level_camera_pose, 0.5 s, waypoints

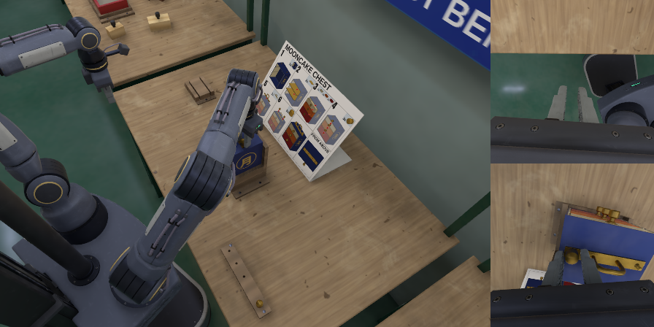R -2 807 648, 0 100 0, -73 0 68, 24. L -420 763 786, 0 100 0, 43 0 -90, 16. Base. Camera 1023, 0 82 57, 100 0 0
R499702412500600500427500568024 L395691446500600500543500410016 B500500500

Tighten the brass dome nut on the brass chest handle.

R499702412500600500427500569000 L395691446500600500544500410016
